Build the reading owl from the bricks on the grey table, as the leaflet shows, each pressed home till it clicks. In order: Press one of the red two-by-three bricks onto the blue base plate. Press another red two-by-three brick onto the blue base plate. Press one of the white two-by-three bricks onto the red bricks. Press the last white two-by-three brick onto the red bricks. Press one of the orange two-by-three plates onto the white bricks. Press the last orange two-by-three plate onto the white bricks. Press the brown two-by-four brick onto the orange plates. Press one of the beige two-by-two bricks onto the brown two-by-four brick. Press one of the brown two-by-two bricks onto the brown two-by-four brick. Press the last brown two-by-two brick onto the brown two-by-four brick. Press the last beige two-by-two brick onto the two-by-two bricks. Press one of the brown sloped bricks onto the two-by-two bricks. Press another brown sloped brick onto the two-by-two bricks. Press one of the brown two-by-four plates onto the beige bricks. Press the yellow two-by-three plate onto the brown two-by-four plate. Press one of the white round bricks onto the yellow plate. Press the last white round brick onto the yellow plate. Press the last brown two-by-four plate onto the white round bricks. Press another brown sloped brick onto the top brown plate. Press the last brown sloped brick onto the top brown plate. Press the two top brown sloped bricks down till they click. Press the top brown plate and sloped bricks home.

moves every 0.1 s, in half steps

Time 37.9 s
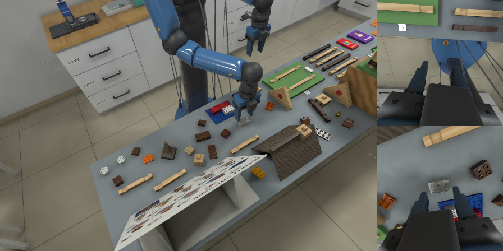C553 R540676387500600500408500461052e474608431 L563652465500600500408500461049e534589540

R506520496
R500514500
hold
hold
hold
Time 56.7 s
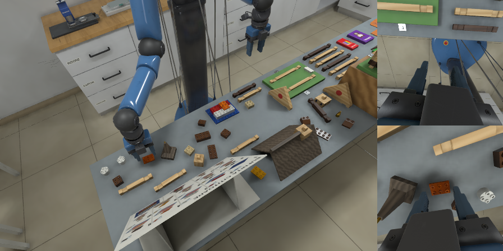C553 R437679348500600500407500463054e452609425 L563652465500600500408500461049e534589540

hold
R499510502500502500492
R501520503
R501526503
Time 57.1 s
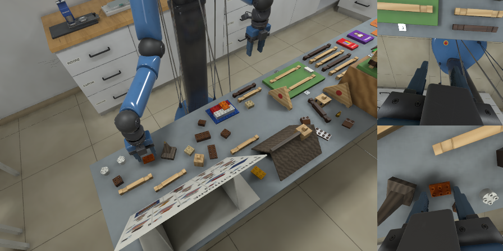C553 R437681348500600500407500464054e452609425 L563652465500600500408500461049e534589540

R500526500
R500520500
R500510500
hold
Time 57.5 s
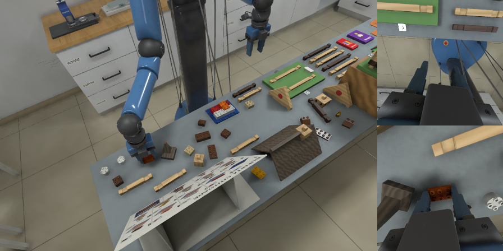C553 R437685348500600500407500464046e452608425 L563652465500600500408500461049e534589540

hold
R500500500500500500460
R500500500500500500460
R500500500500500500460
R500500500500500500460
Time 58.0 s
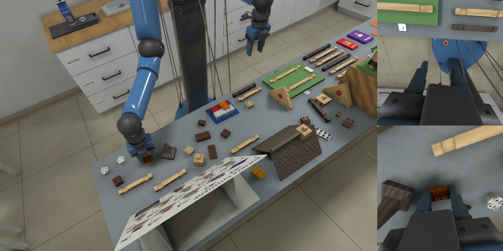C553 R437685348500600500407500464041e452608425 L563652465500600500408500461049e534589540

R500496500
R499476502500502500500
R501454503500506500500
R507428509500514500500
